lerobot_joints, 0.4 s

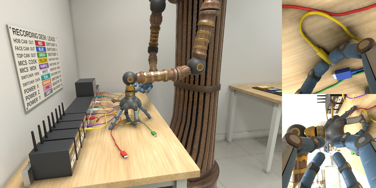R joints -60 -47 6 112 -116 -27 -6, 389 -74 189, 85 50 -16, -46 56 -69, 29, tips 0 -24 179, 25 0 179, 0 25 179, -25 0 179. L joints -35 4 13 85 -1 -88 111, 527 49 1, 1 0 -100, -2 -100 0, 7, tips 0 13 162, 136 0 166, -1 -13 162, -138 0 164. Torso joints 601. Base. Camera 990 892 436, -52 -81 -25, -84 55 -3
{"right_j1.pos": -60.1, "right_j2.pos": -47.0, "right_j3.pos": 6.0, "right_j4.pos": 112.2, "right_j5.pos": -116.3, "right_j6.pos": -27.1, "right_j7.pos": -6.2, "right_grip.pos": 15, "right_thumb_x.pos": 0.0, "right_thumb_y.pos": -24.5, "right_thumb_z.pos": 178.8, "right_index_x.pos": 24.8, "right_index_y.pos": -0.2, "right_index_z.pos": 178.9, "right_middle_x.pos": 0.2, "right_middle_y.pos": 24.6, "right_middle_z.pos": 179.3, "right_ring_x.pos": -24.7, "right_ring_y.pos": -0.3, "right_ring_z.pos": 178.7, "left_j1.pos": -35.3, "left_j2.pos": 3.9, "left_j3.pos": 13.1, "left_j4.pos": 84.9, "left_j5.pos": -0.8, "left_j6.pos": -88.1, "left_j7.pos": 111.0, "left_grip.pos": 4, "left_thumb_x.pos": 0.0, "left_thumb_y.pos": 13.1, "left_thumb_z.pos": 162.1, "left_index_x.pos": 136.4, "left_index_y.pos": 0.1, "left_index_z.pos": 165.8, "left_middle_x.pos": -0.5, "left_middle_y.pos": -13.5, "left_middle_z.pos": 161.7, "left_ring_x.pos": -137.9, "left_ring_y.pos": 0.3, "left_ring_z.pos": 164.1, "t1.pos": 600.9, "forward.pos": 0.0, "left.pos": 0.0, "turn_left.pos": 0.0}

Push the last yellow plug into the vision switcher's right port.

{"right_j1.pos": -60.1, "right_j2.pos": -47.0, "right_j3.pos": 6.1, "right_j4.pos": 112.2, "right_j5.pos": -116.3, "right_j6.pos": -27.0, "right_j7.pos": -6.3, "right_grip.pos": 15, "right_thumb_x.pos": 0.0, "right_thumb_y.pos": -24.6, "right_thumb_z.pos": 178.9, "right_index_x.pos": 25.1, "right_index_y.pos": -0.2, "right_index_z.pos": 179.0, "right_middle_x.pos": 0.0, "right_middle_y.pos": 25.2, "right_middle_z.pos": 179.5, "right_ring_x.pos": -24.6, "right_ring_y.pos": -0.3, "right_ring_z.pos": 178.7, "left_j1.pos": -35.3, "left_j2.pos": 3.7, "left_j3.pos": 13.0, "left_j4.pos": 85.8, "left_j5.pos": -0.8, "left_j6.pos": -89.0, "left_j7.pos": 111.1, "left_grip.pos": 0, "left_thumb_x.pos": 0.0, "left_thumb_y.pos": 9.7, "left_thumb_z.pos": 160.3, "left_index_x.pos": 129.2, "left_index_y.pos": 0.1, "left_index_z.pos": 171.1, "left_middle_x.pos": -0.3, "left_middle_y.pos": -8.6, "left_middle_z.pos": 158.6, "left_ring_x.pos": -129.4, "left_ring_y.pos": 0.3, "left_ring_z.pos": 170.6, "t1.pos": 600.7, "forward.pos": 0.0, "left.pos": 0.0, "turn_left.pos": 0.0}
